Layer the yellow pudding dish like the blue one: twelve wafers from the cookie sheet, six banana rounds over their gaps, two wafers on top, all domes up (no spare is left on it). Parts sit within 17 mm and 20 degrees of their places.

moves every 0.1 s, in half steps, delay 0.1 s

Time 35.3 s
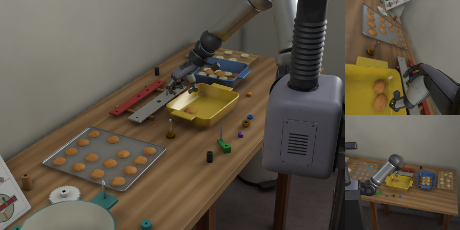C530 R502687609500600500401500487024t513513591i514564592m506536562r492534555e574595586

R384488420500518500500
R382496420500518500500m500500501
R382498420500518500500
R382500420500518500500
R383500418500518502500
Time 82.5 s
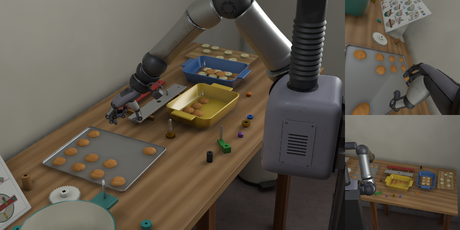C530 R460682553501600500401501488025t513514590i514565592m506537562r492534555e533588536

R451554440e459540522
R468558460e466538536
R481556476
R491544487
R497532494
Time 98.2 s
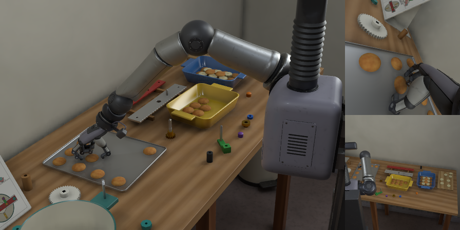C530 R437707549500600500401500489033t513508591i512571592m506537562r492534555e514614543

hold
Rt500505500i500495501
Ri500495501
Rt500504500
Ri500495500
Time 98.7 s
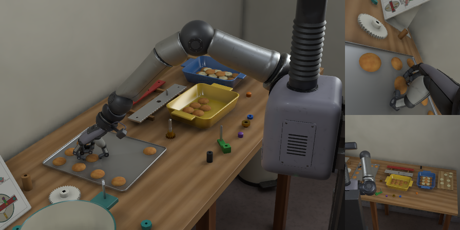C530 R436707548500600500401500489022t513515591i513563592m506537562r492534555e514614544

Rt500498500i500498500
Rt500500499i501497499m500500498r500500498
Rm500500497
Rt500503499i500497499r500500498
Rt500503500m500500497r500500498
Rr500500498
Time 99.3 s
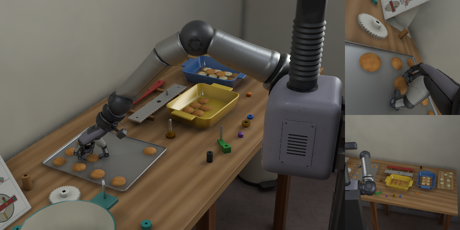C530 R437707548500600500401500489021t513515590i514561591m506537559r492534553e514614544

Rm500500497r500500498
Rr500501498
Rt500501500m500500499
R500498498
R500488500i500498500
R502474500m500500501r500500501
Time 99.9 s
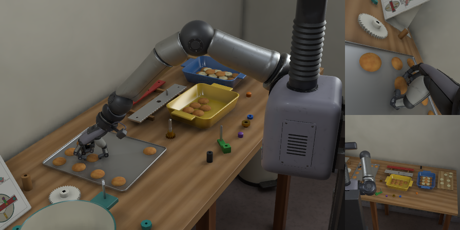C530 R437707548500600500401500489020t513516591i514561591m506537556r492535550e514614543

R504452500t500502499i500497500
R508432503
R521414512
R535404526e542430489
R561410547e555422514
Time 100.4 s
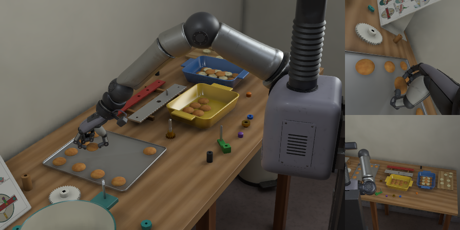C530 R438696550500600500401500489019t513517591i514561592m506537557r492535551e517608541

R585426566e568422540
R604452578500498500500e577432569
R613474585e581444588
R617490586e584458594
R617496588e586468592
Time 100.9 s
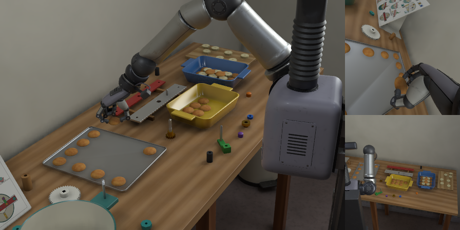C530 R456685565500600500401500489019t513517590i514560592m506537557r492535551e530593550

R617500586498498500500e589478585
R619500586e590484577
R619500586
R619500586500498498500
R617500588
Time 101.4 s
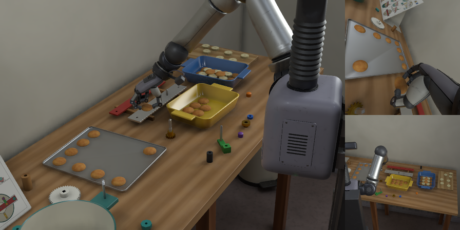C530 R479684583499600500401499488019t513517590i514560592m506537557r492535551e548588568

R617500588
R617500588500498498500
R619500588e567502526
R619500588e558504521
R617500588500498500500e537502512
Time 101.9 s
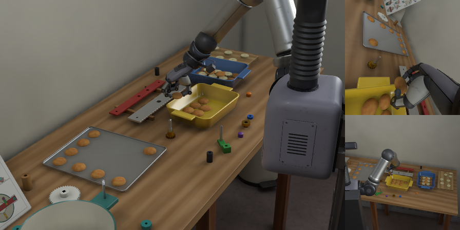C530 R502685602500600500401500487019t513517590i514560592m506537557r492535551e564587576

R613502585t501502500i501496499e509504505
R606504581e487506505
R594510573e475512509
R581516564t500502499i500497499e470518517
R563524549e471524521
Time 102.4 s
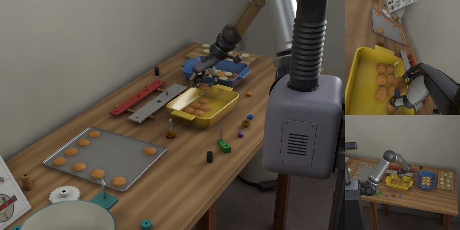C530 R523686619499600499401499486019t514517591i514560592m506537557r492535551e567588578

R546530536e483526526
R530530522
R517526512
hold
R502508500
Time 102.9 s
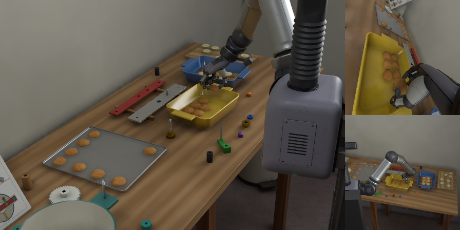C530 R531692625500600499401500486018t514517591i514560592m506537557r492535551e564593583

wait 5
R498498498
hold
hold
R498510498
R498522498
R498540498
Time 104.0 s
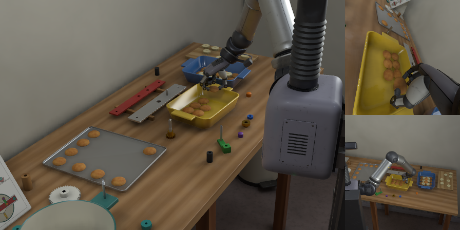C530 R531693625500600500401500486018t514518591i514560592m506537557r492535551e564594583

R498554500
R498558500502498500500
R498556498
R500546498
R500532498
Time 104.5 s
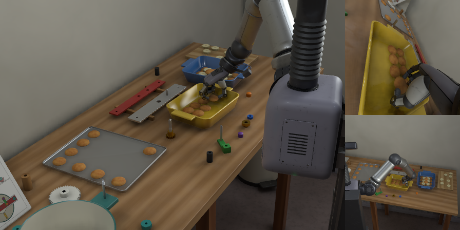C530 R531702625500600500401500485018t514518591i514560592m506537557r492535551e566600589

R496518502e493516509
R492508503e487510505
R492504503e488508503
R492502503e492506503
R494502503e496506504
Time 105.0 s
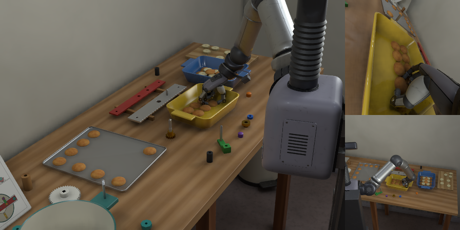C530 R530707626500600500401500485018t514518591i514559591m506537557r492535551e565603591

Re498504502
hold
hold
hold
Rt499501500
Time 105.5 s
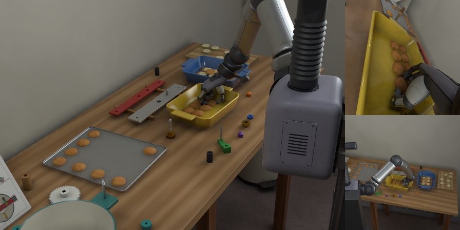C530 R529707626500600500401500485018t514518590i514559591m506537557r492535551e564603591

Ri500499500
R500498498t500499500i500501500
Rt500497500i500502500
Rt500496500i500504500
Rt500496500
Ri499503500
hold
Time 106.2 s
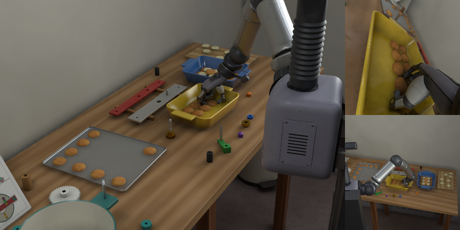C530 R529707626500600500401500485023t514514590i514562591m506537557r492535551e564603591

Rt499499500
R500498500
R500496500t499499500
R500486500
R500472498
R500452498
R498434496
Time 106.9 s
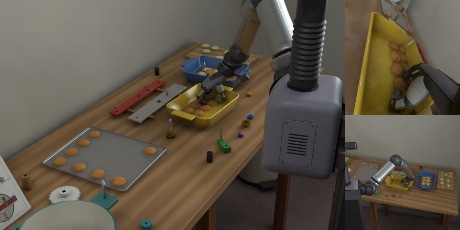C530 R529705627500600500401500485025t514513590i513564591m506537557r492535551e564602590

R495412491t500501500i500501500m500500503r500499502
R486398480m500500504r500499503
R469398454r500499503e480434425
R448412428m500500502r500500503e460436411
R431438403e448448407
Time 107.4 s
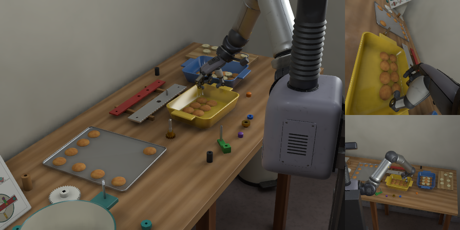C530 R527689624500600500401500485025t514513590i513565591m506537561r492534554e563592581

R420466388498498498500m500500501r500500501e451460414
R415484382e462470425
R413494379498496500500e470476432
R413498379e473480437
R413500379500496500500e475484439
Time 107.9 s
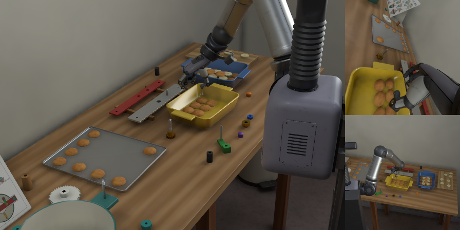C530 R512681603500600500401500484025t514514590i513565591m506537562r492534555e555583564

R413500377e475488441
R413500377e475490441
R413500377500498500500e473494440
R415502380e468500444
R418512386500496502500e465508454
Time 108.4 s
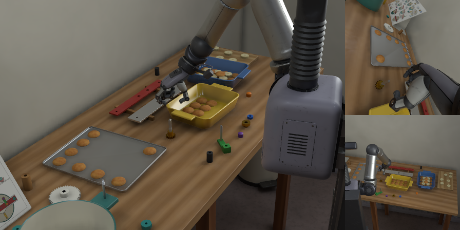C530 R495681579501600500402501482025t514514590i513565591m506537562r492534555e549580551

R425526395e459516467
R438544412e453524485
R453556432e446530494
R469562454
R481558472
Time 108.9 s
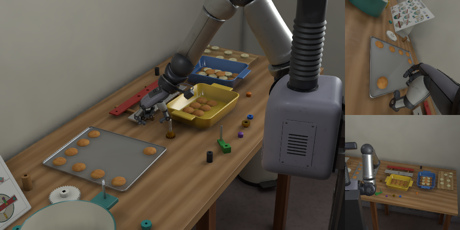C530 R481687559500600500402500481025t514514590i513565591m506537562r492534555e541583544

R490548485
R497534494
R500520498
R500508498
hold
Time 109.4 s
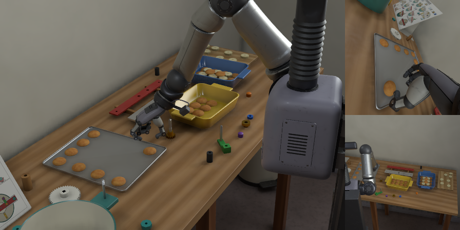C530 R478696556500600500402500481025t514514590i513565591m506537562r492534555e533589543

hold
hold
R502508498500502500500t499495501i499505501
R502518498500506500500
R502530498500512500500
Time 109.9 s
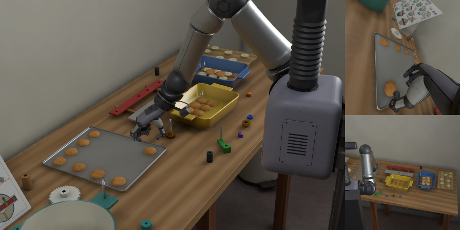C530 R478697555500600500402500481028t513511591i513567592m506537562r492534555e532589542

R500540498500516500500
R500544498i500501500
R500542498
R500532498
R502524498
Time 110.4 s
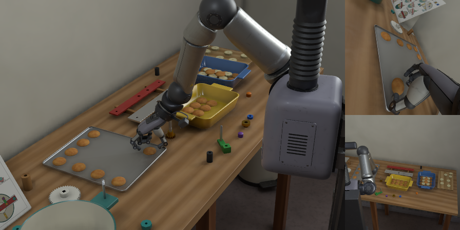C530 R478705555500600500401500488032t513509591i513570592m506537562r492534555e526595538

hold
R500506498
hold
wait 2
Rt501504499i501495499
hold
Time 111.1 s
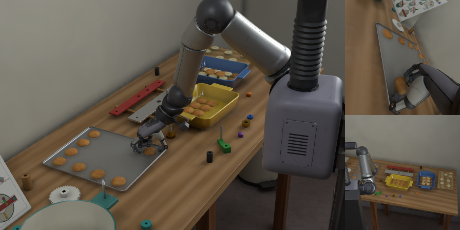C530 R478707555500600500401500489032t512509591i513570592m506537562r492534555e524597537

hold
Rt500505500i500495501
Rt500504500
Ri500495500
Rt501502500i501495500
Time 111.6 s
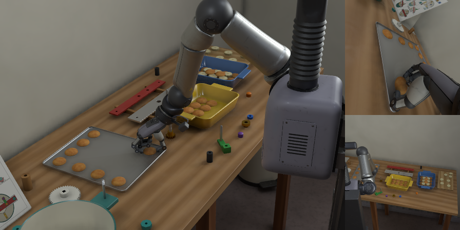C530 R478707555500600500401500489023t513515590i513563591m506537562r492534555e524597537

Rt500499500i500499500
Rt500501500i500498500m500500498r500500498
Rm500500497
Rt500503500i500497500r500500497
Ri500496499m500500497
Rr500500498
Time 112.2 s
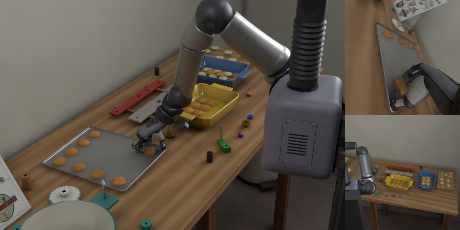C530 R478707555499600500401499489021t513516591i514561591m506537559r492534553e523597537

Rt501503499m500500498r500500498
Rm500500498r500501498
hold
R502500500
R502490500
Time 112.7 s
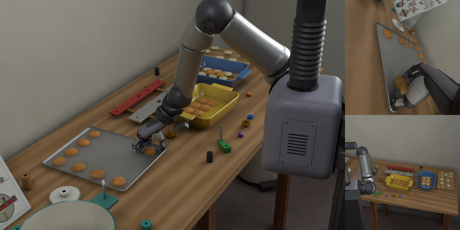C530 R478708555500600500401500488019t514517590i514561591m506537556r492535550e524597537

R502478500
R502458500e533466510
R504440500e548454518
R509422507t499501500i500498500e569440530
R516408516m500500501
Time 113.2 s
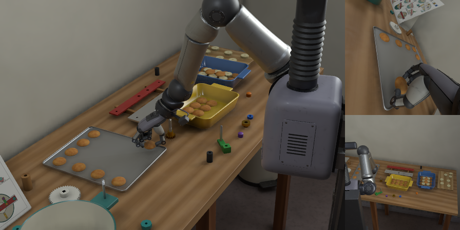C530 R479701556500600500401500489019t514517590i514560591m506537556r492535550e528593539

R531400532
R549404550500498500500t500502500i501497500
R566424570
R581448584
R590472591500498498500
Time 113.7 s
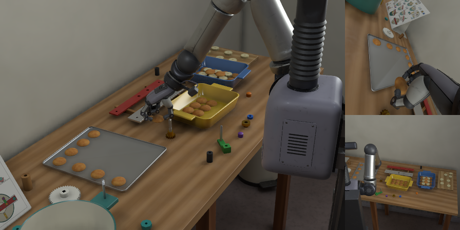C530 R487683565499600500401499488019t513517591i514560592m506537557r492535550e547581549

R596488592
R600496592500496498500e539496531
R600502590e516500518
R597508586e491506511
R590516577e473514511
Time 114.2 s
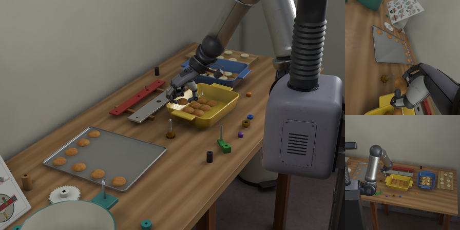C530 R506681584500600499401500486019t513517591i515560592m506537557r492535550e558579556

R575524565502498498500t501503499i500496499e467520522
R563534551e478524538
R544542537e491524547
R530544524500500500500r500500501e499524548
R517538512
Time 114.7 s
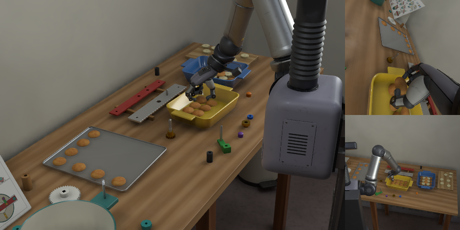C530 R519687596500600500401500485018t514517591i514560592m506537557r492535550e554582562

R507528505
R502518500
R500508498
hold
hold
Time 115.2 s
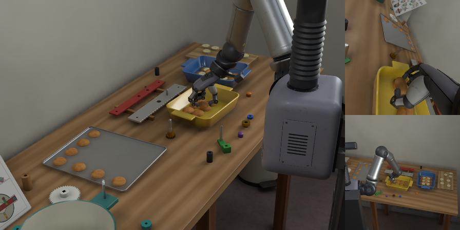C530 R521692597500600500401500485018t514518591i514560592m506537557r492535551e554585567

hold
R498508498
R498522498
R498540498
R498556498
R498560498
